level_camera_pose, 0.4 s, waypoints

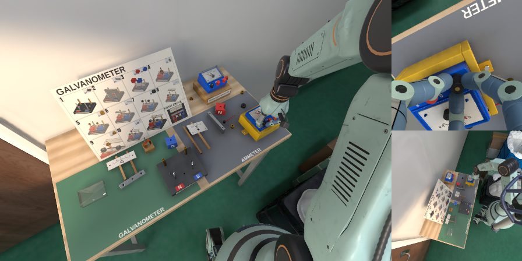R 267 588 404, 0 100 0, -91 0 41, 12, tips 0 -14 146, 13 7 147, -12 7 146. Base. Camera 677, 0 85 53, 100 0 0
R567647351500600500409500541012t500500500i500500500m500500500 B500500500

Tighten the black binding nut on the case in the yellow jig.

R567647351500600500466500594000t500507498i490495496m509495496
